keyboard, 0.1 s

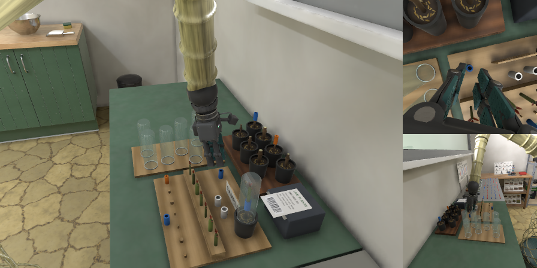R 52 553 699, 20 98 -5, -24 0 -97, 25. Base. Camera 644, 1 55 83, 100 -1 0

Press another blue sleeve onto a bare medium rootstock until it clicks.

> f1
